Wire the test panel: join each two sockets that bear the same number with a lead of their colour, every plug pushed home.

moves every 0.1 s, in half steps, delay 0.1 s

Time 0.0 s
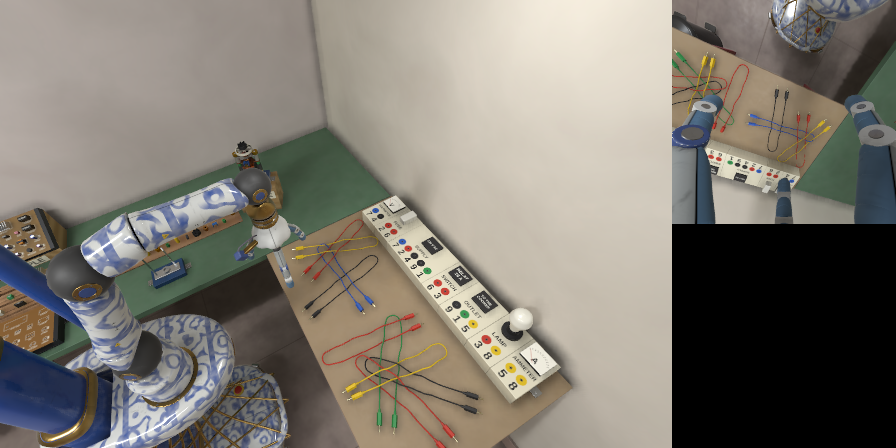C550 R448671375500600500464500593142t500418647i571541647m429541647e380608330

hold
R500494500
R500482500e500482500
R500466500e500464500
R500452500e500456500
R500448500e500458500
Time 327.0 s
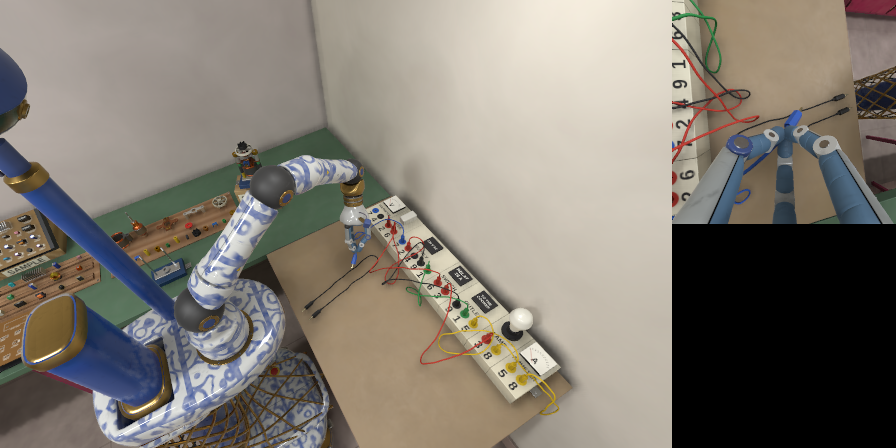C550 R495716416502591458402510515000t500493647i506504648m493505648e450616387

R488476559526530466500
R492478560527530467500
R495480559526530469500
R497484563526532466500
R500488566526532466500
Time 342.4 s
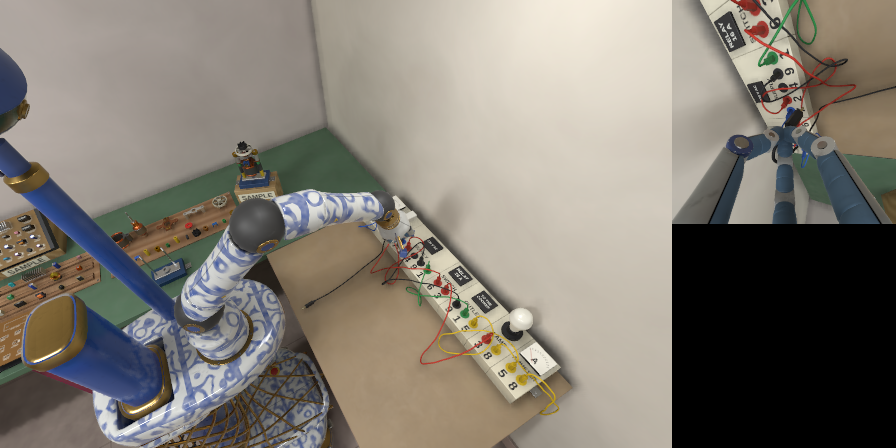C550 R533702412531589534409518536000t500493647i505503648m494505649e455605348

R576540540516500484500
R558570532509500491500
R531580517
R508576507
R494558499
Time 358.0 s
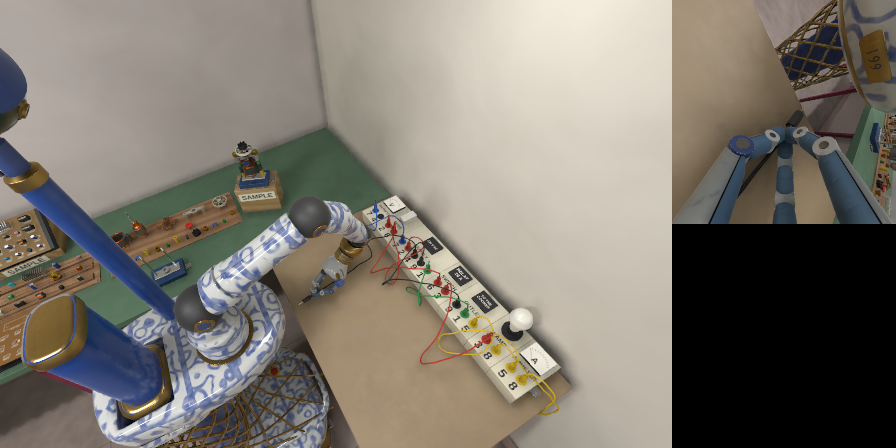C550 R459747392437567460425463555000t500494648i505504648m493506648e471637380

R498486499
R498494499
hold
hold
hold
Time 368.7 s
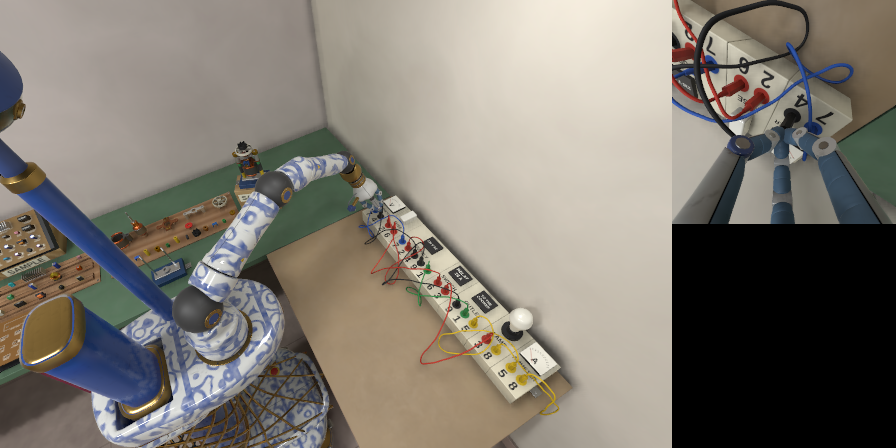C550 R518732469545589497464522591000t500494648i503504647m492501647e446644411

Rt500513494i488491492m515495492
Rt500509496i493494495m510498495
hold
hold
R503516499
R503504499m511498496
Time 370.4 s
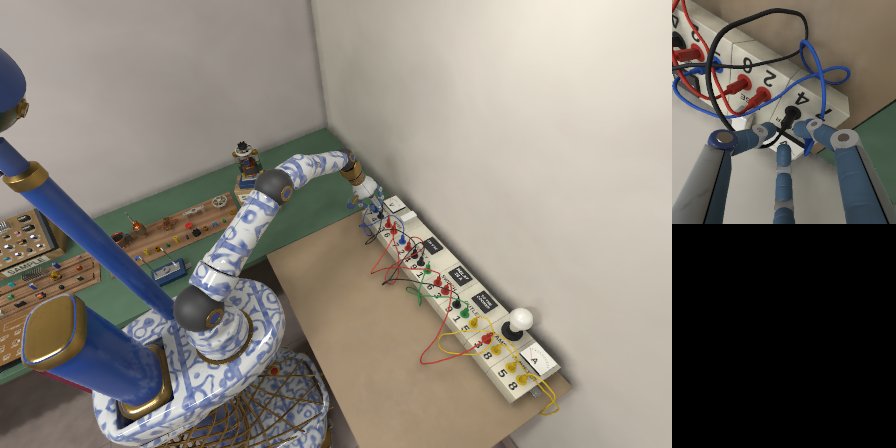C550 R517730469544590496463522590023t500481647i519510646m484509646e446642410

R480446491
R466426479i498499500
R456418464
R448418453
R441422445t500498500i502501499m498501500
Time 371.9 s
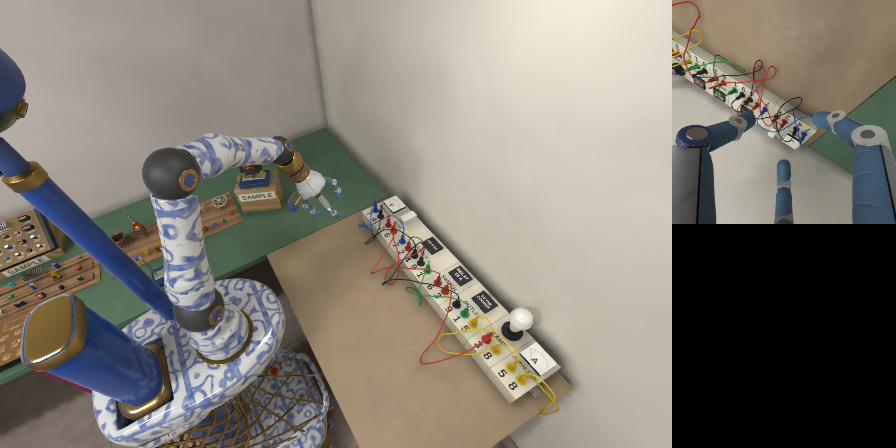C550 R477687430544590497463521591073t500456647i539522646m461522646e415591370

R489496487
hold
R500500500
hold
hold
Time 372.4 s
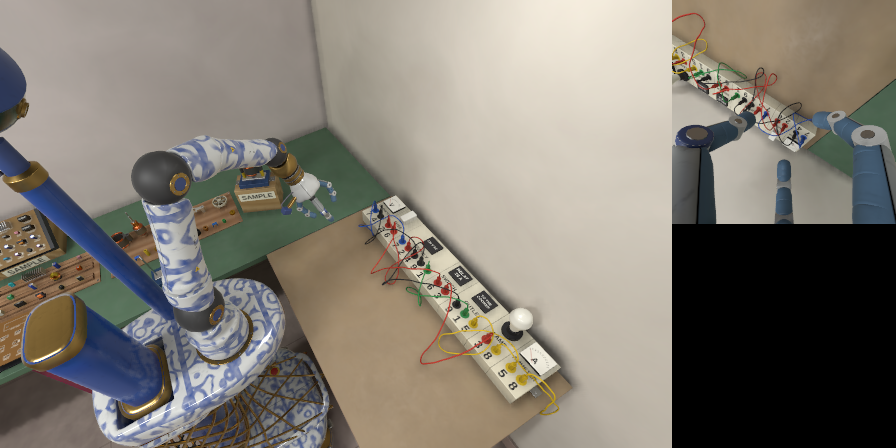C550 R474686427544590496463521591073t500456647i539522646m461522646e413590367

hold
hold
hold
hold
hold
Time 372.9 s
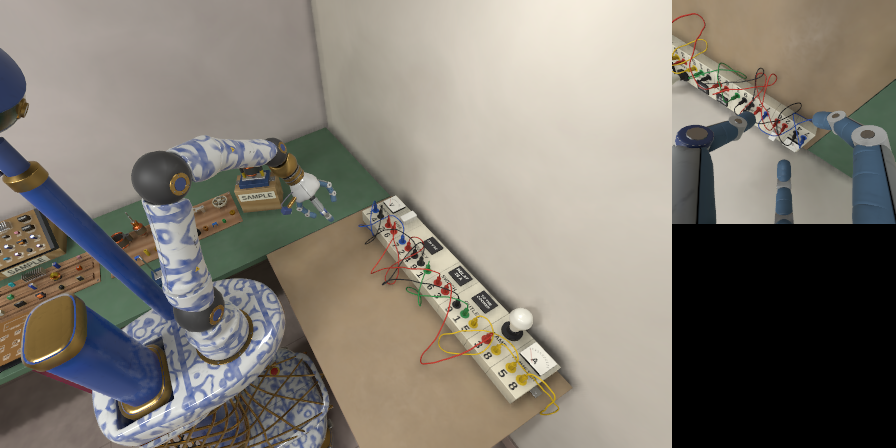C550 R474686427544590496463522591073t500456647i539522646m461522646e413590367

hold
hold
hold
hold
hold
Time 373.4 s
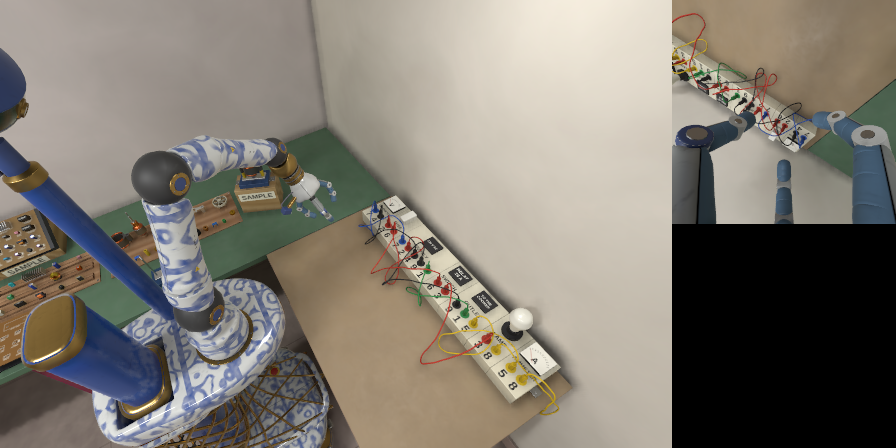C550 R474686427544590496463522591073t500456647i539522646m461522646e413590367

done
